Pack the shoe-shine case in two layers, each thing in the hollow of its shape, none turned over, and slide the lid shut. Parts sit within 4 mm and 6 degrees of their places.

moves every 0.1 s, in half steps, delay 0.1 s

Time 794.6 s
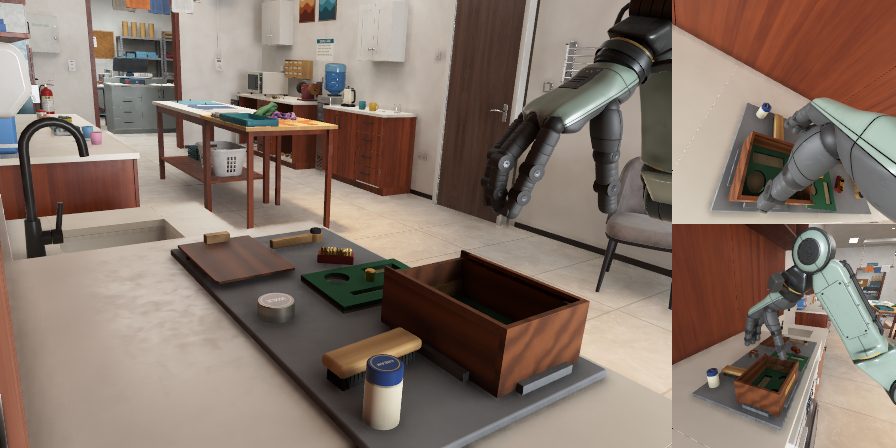C518 R573538403500600500403500475115t519487648i527625649m505626650r484626645e645544453

hold
R500496500
R500484500e500484500
R500468500e500466500
R500454500e498456500
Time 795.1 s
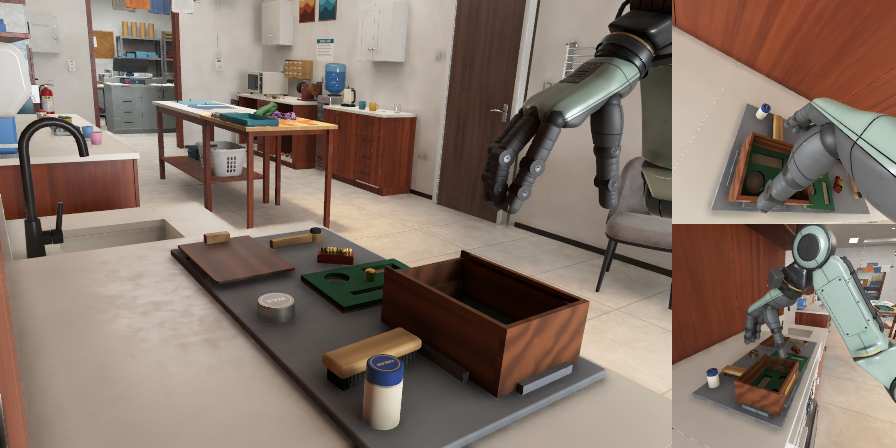C518 R573536403500600500403500475115t519487648i527625649m505626650r484626645e645543453

R502450500e497454497
R502452500e497456497
R500458500e498460500
R498462500e500462500
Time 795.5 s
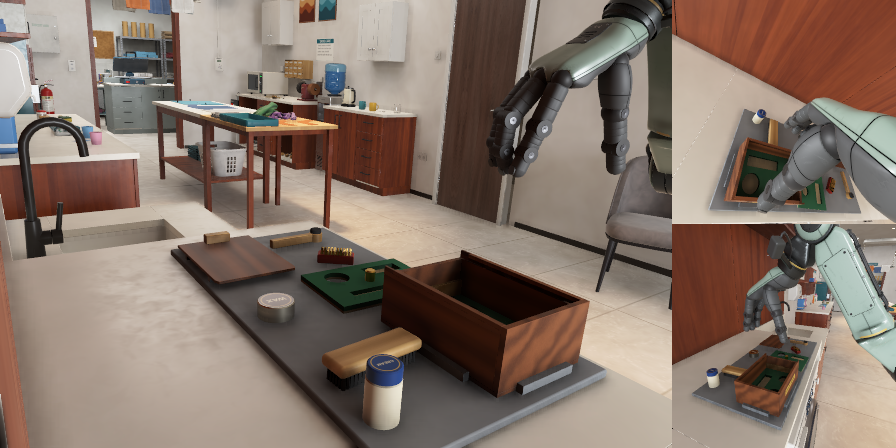C518 R573525403500600500403500475115t519487648i527625649m505626650r484626645e644533452

R500462500e500462500
R500462500e500462500
R500464500e502462500
R500468500e503464503
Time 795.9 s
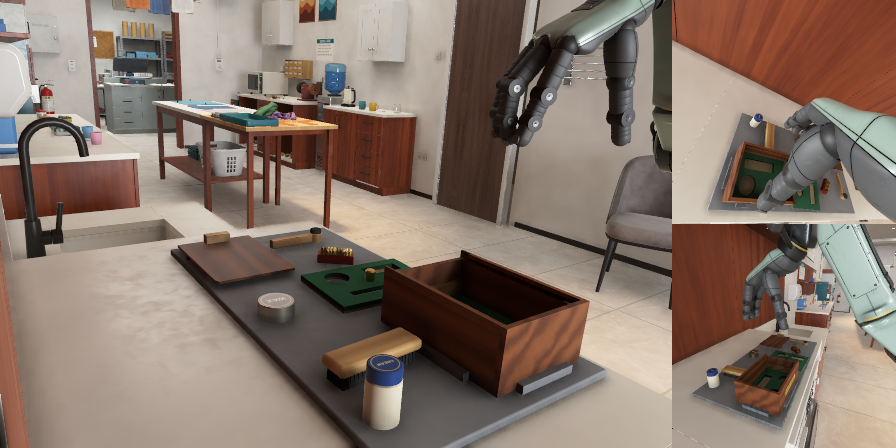C518 R573517403500600500403500475115t519487648i527625649m505626650r484626645e644524452

R500482500e505476505
hold
hold
hold
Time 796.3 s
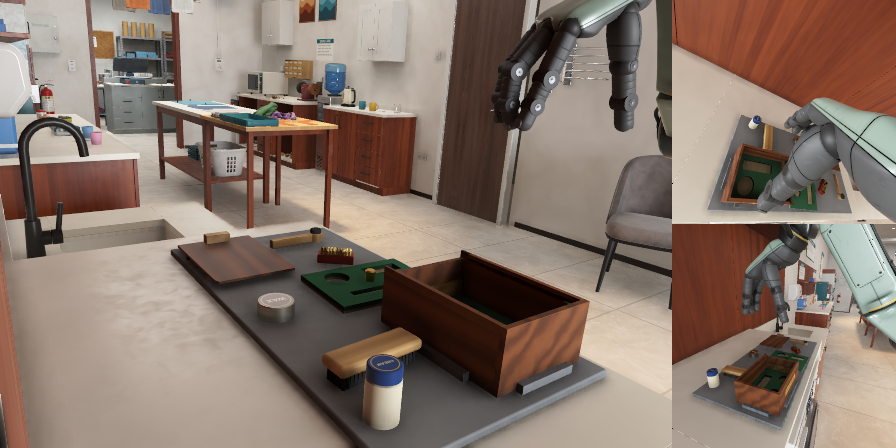C518 R573514403500600500403500475115t519487648i527625649m505626650r484626645e645519453

hold
hold
B504500498
B514500493
